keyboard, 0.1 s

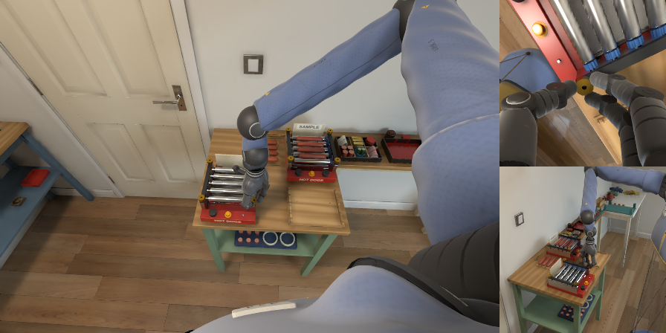R 16 749 442, 0 100 0, 57 0 82, 13, tips 0 -19 176, 15 19 177, -15 14 177. Base. Head -19 51. Camera 867, 0 78 63, 100 0 0

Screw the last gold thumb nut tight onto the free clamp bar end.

> e6 x13 thumb 0 2 -2 index 0 -2 -1 middle 0 -1 -1
